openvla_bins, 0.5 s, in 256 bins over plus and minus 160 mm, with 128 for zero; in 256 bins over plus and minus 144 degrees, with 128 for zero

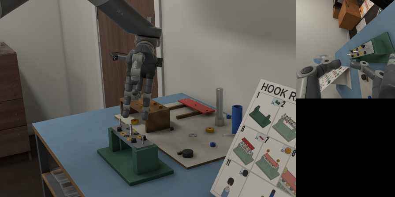R -39 -29 1222, -15 67 -73, -2 74 68, 23, tips 0 -25 157, 30 125 157, 0 22 160, -30 123 159. Base. Camera 540, -5 -95 -31

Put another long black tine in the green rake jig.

144 132 147 131 150 113 39 128 128 128 128 128 128 128 128 128 128 128 128 128 128 128
